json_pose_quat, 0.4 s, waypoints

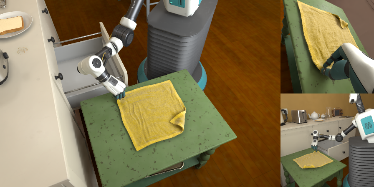R 616 -74 564, -1 2 -100, -10 99 2, 0, tips 15 37 125, 16 53 126, 6 44 69, -10 41 61, -22 40 55. Camera 1096 311 1383, -53 -29 -80, -48 88 0
{"arm": {"position": [0.616, -0.074, 0.564], "rotation": [0.003, 0.052, -0.999, -0.008], "gripper": 0.000, "thumb": [0.015, 0.037, 0.125], "index": [0.016, 0.053, 0.126], "middle": [0.006, 0.044, 0.069], "ring": [-0.010, 0.041, 0.061], "little": [-0.022, 0.040, 0.055]}}

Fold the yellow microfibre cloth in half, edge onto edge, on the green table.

{"arm": {"position": [0.624, -0.133, 0.569], "rotation": [-0.002, 0.045, -0.999, 0.002], "gripper": 0.001, "thumb": [0.016, 0.046, 0.123], "index": [0.017, 0.046, 0.124], "little": [-0.021, 0.040, 0.056]}}
